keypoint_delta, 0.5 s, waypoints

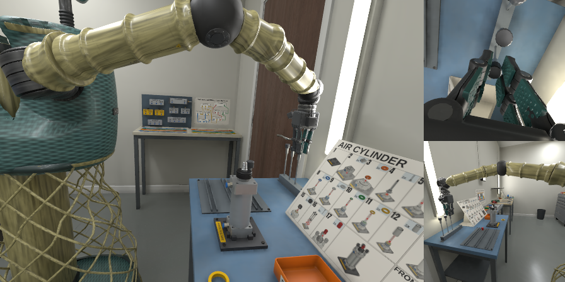R 366 181 749, 1 100 1, 99 -1 14, 17. Base. Camera 376, 1 22 97, 100 -6 0

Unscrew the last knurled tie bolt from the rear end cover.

R500497500480499497518499502 B500500500
